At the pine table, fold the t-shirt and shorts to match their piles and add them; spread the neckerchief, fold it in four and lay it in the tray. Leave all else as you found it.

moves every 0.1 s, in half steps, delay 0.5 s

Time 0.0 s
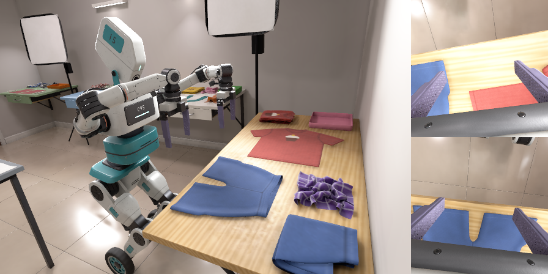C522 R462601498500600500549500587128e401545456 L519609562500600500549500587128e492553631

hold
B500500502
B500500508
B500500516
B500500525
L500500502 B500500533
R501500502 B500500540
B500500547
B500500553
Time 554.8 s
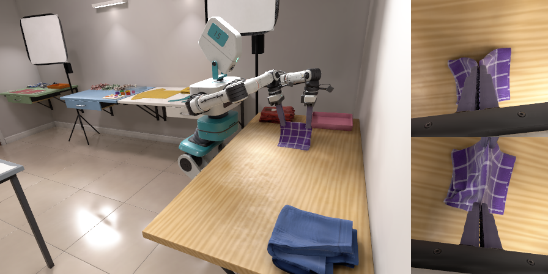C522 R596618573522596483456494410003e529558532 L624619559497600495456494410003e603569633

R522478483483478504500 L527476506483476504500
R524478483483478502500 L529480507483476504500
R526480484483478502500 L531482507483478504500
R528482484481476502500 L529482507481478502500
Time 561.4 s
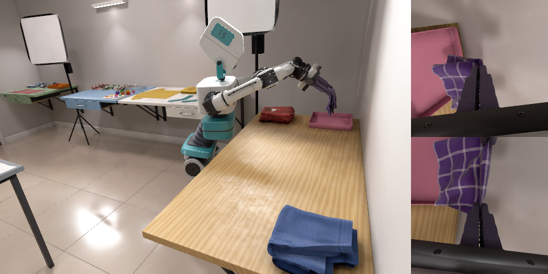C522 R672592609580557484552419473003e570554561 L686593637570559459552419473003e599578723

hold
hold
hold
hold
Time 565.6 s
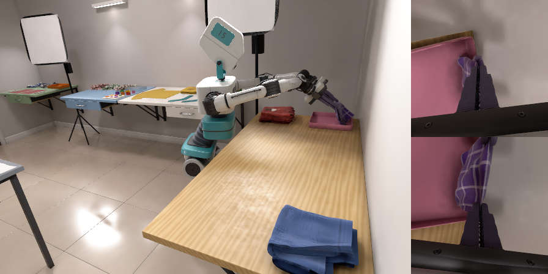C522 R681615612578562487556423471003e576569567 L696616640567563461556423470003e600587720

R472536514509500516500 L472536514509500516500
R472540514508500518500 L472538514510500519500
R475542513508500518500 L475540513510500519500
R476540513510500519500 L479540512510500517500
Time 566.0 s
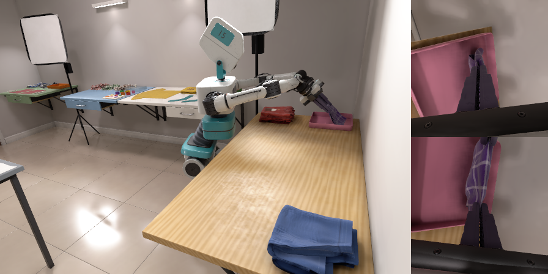C522 R674622616571570490564431467003e576570566 L688623644560572465564430467003e599588723

R481538510509500516500 L481538510509500516500
R486532507507500512500 L484534507507500514500
R488524506506500510500 L488526506506500510500
R493516503503500507500 L493516503503500507500
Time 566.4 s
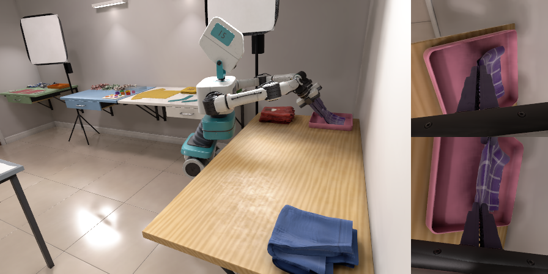C522 R668631619561579495572442463003e577573566 L682631647550581470572442462003e599588723

R498508501 L497508503
R500504502
L500500500
hold
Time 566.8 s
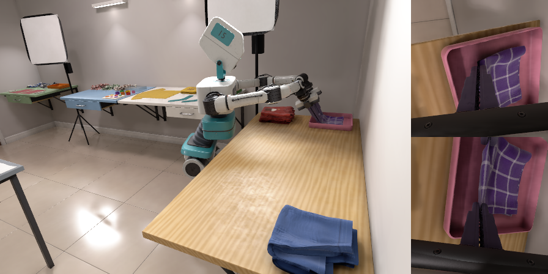C522 R664638621553585500578452459003e577577566 L679639648541588475577452459003e600589720

hold
hold
hold
L500500498
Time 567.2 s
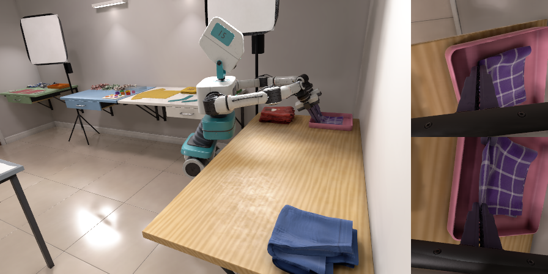C522 R664639621552586500578453459003e578577566 L678640649540588475578453459003e600589720

hold
hold
hold
R500500500500500500513 L500500500500500500513
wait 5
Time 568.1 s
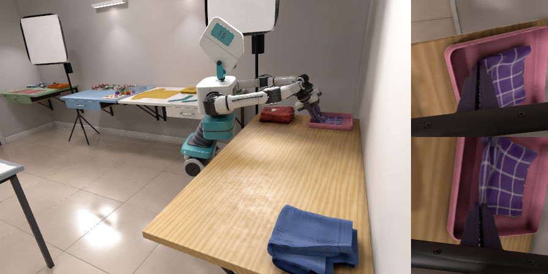C522 R664639621552586500578453459003e578577566 L678640648540588475578453459003e600589720

hold
hold
R495492503 L495494503
R488486506 L488486506
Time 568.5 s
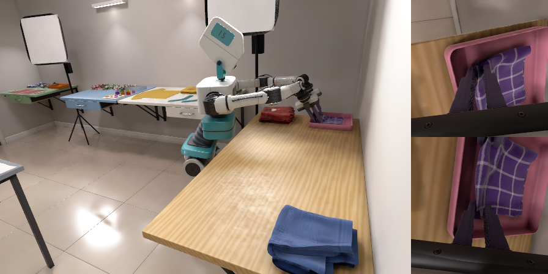C522 R664639621552586500578453459016e578577566 L678640649540588475578453459016e600589720

R484476507 L486476509
R484470509502500500503 L484472509502500500503
R484468509501500502500 L481468510501500502500
R482470508501500504505 L482468508501500504505
R488466507503500507500 L488468506503500505500
R493466503503500507500 L493464503504500507500
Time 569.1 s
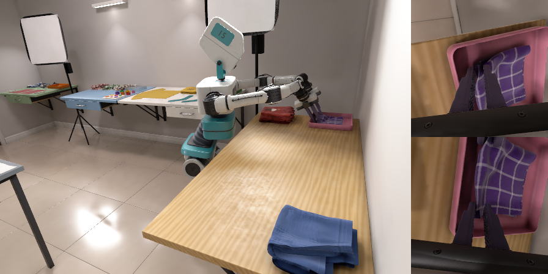C522 R662636622552586500578453459016e577575566 L676637650540588475578453459016e599588722

R498466501504500507500 L498464500504500509500
R500466500504500509500 L500464498504500509500
R502468499504500509500 L502470499504500507500
R502474499504500507503 L502474499504500507503
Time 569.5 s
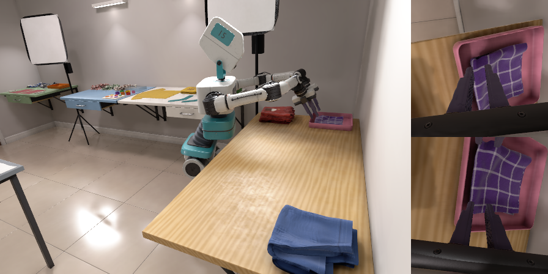C522 R658629624549587501580456459021e577571565 L673630652538589476579455458021e599585723

R504480499503500505500 L502480499504500507500
R502486499503500505500 L502486499
L502494500
R500498502 L500498500500500500500
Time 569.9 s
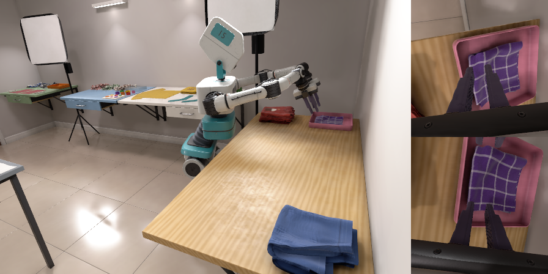C522 R658621624544590504582462457021e576569568 L673622651532592479582462457021e600580717

L500500500
hold
hold
hold
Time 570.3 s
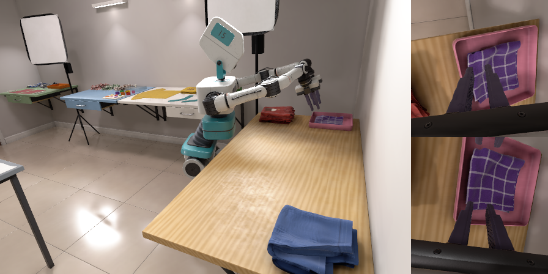C522 R658618624540591506583466456024e576568569 L673619651529594481583466456024e601577714

R491490496499500504505 L498488508501500502504
R479478491499502506513 L492476517503500505513
R470464489498502510500 L484462523503500507500
R461458489499502512522 L482456527504500509522
R459456491499502514500 L476452525506500510500
R456456494499502514506 L469454519506500512510
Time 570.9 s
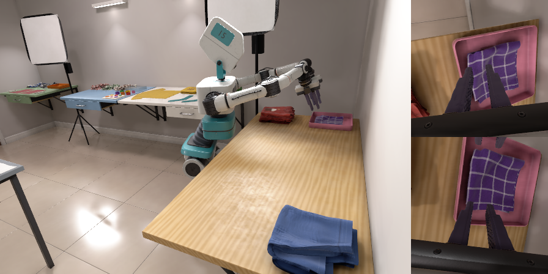C522 R658618624540591506584466457024e576567569 L673619651528594481583466456024e601576713

R454456502501502515500 L463456518507500514500
R454458504505502513505 L460458515507500514505
R458466505507500514500 L459464509507500512500
R464470506506500512503 L462470504507500512503e490466491
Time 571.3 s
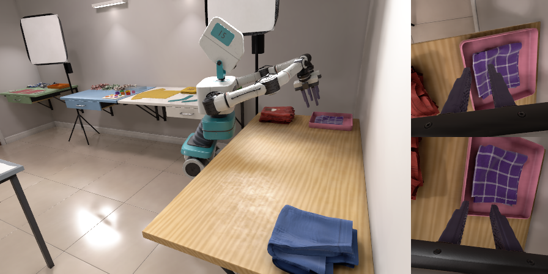C522 R652611622534594505585471456046e575563569 L670611656524596483585471455042e601573713

R473478508504500509500 L471478501506500510500
R480486508504500507500 L479486501503498507500
R491494504 L489496502
hold
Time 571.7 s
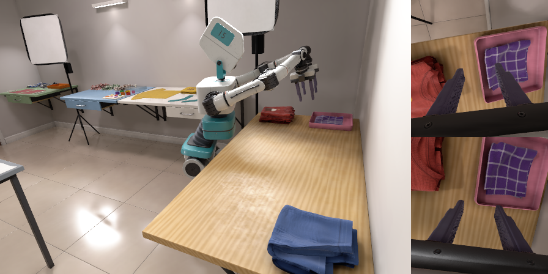C522 R641600622523597507587482454057e573557568 L661600660514598488587482454057e599565711

R500500500
hold
L500500498
hold
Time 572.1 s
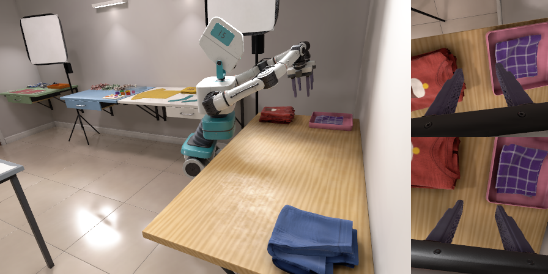C522 R636596623517598510588489454060e572556569 L655596661508599492588489454060e598561710

hold
hold
hold
hold
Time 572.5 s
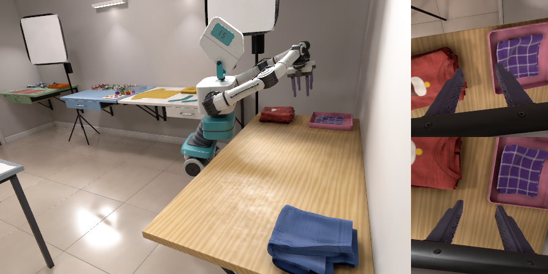C522 R636596623517598510588490454060e572556569 L655596661508599492588489454060e598561710

hold
hold
hold
hold
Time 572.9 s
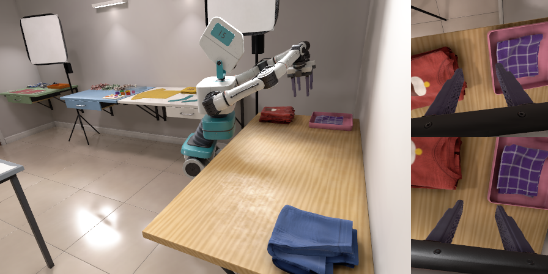C522 R636596623517598510588490454060e572556569 L655596661508599492588489454060e598561710

done
